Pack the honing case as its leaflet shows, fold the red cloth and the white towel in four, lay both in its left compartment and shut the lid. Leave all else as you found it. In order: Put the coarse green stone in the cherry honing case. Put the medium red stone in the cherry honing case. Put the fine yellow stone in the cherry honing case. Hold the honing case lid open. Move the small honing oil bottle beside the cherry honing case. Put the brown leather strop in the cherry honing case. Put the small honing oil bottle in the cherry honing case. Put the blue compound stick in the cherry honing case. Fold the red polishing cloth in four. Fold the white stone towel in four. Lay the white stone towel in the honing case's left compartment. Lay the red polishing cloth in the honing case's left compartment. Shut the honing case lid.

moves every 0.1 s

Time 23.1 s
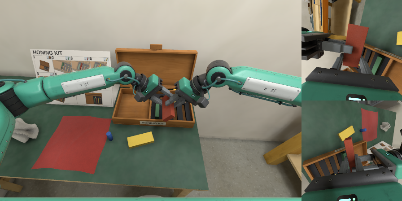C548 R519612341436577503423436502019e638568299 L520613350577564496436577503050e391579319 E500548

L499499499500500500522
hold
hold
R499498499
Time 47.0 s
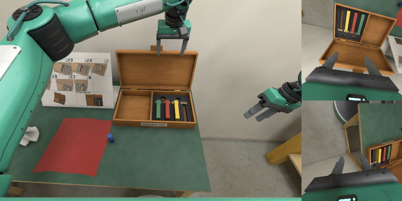C548 R597614327466594501406466500049e660557247 L521577385500598518400500502087e437536333 E500548

B530541489
B527538490
B521530492
R504500495500500501500 B511516495
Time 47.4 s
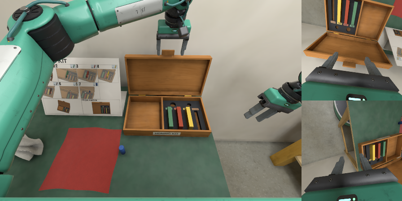C549 R599614326467594500406467500049e664557244 L522578384501599517400501502087e440535331 E500548

hold
hold
hold
hold
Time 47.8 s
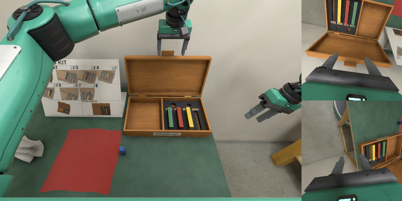C548 R598614327465594500406465500049e662557245 L522577384500598518400500502087e438535333 E500548

hold
hold
hold
hold
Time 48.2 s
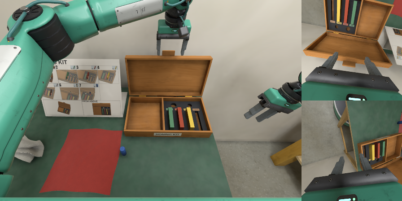C548 R598614327466594500406466500049e663557245 L521578384501598517400500502087e439536332 E500548

hold
L498499501
L498501510
L499504520
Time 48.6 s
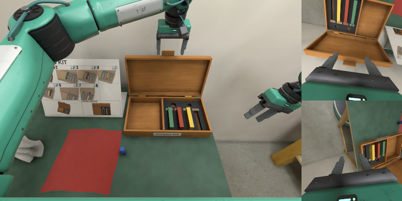C548 R598614327466594500406466500049e662557245 L521578386501598517400500501087e440536332 E500548

L500507532
L499510539
L499515532
L499518519
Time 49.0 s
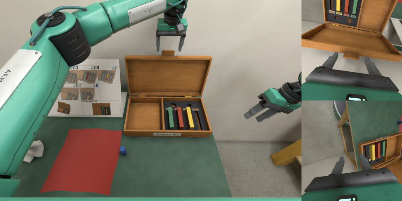C548 R598614327466594500406466500049e662557245 L521583400500599517400500501087e449539332 E500548

L498516509
L498513503
L498507500
hold
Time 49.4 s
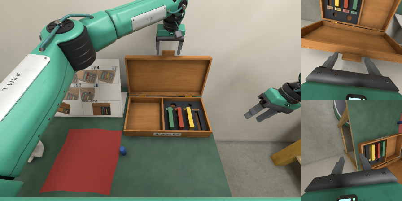C548 R598614326466594500406466500049e662557245 L521588403501599517400500502087e451543332 E500548

L499499499
L499499499500500500469
hold
hold
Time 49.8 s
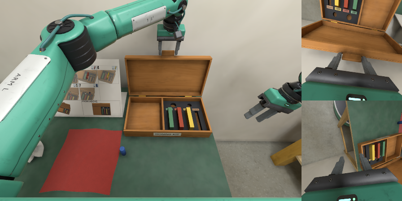C548 R598614327466594500406466500049e662557245 L521589404500599517400500502060e451543332 E500548

hold
L499498497
L499497491502500500495
L499495481504500500500
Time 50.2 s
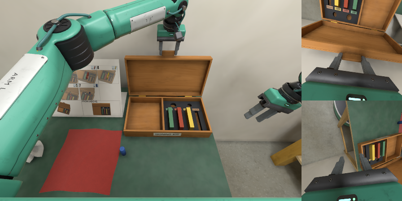C548 R598614326466594500406466500049e662557245 L521588401500598520400500501060e449542332 E500548

L498494466505500500500
L498495454507500500500
L498499447508500500500
L498503444508500500500
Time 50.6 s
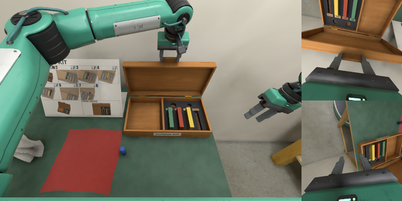C548 R598614327466594500406466500049e662557245 L521586383500595532400500501060e435538333 E500548

L498509444508500500500
L498514445509500500500
L498520447509500500500
L498524450509500500500
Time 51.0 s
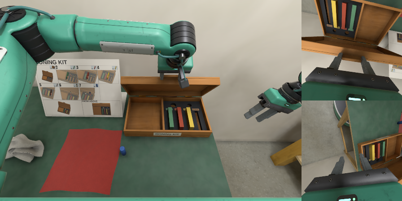C548 R598614327466594500406466500049e662557245 L521593360501589545400500501060e428536332 E500548

L498529454509500500500
L498533456509500500500
L498538459509500500500
L498541463509500500500
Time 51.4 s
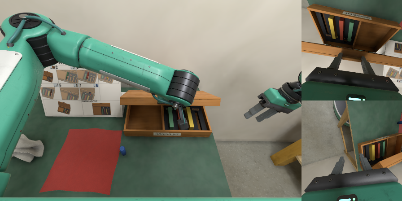C548 R598614327466594500406466500049e662557246 L521607342501582558400500501060e431540333 E500548

L498545469510500500500
L498547473510500500500
L498548478510500500500e526535503
L498547482509500500500e526535501
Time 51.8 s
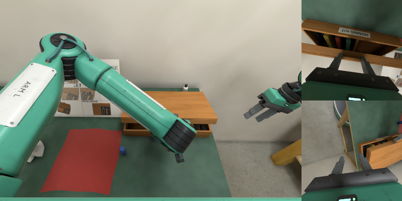C548 R598614327466594500406466500049e662557246 L520628331501572569400500502060e443552334 E500548

L498541487507500500500e521530499
L498531492505500500500
L498519495
L498510497501500500500
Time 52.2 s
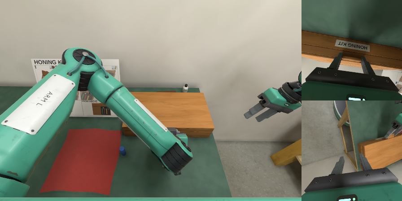C548 R598614327466594500406466500049e662557245 L520639328501567574400500502060e450561334 E500548

L498504497
hold
hold
L498503498
R498499500
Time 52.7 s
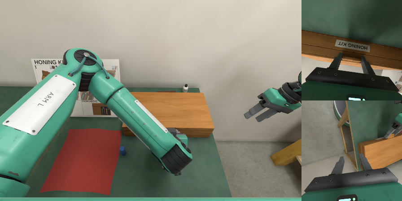C548 R598614327466594500406466500049e662557245 L520639328502566575400501502060e451562334 E500548

R495500507501500499500
R490501516502500498503
R482504529503501496500
R475506540504501494500
